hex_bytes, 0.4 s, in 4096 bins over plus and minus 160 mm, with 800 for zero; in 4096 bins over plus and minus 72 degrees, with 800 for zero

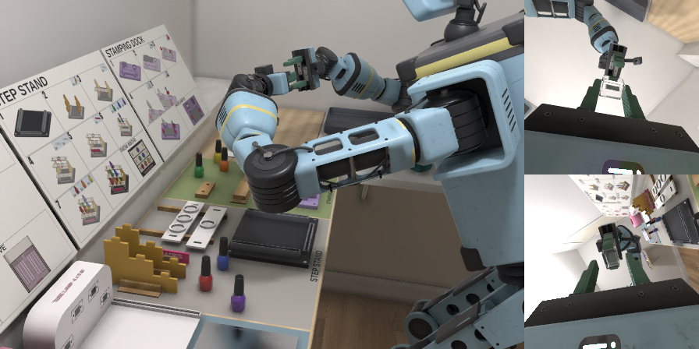R 91 336 1445, -48 -1 -88, 24 96 -14, 49. L 72 331 1397, 47 0 88, -85 25 45, 38. Base. Camera 622, 2 39 92, 100 -5 0

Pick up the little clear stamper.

7E88008328008008008D9800800800800800800B62800800800
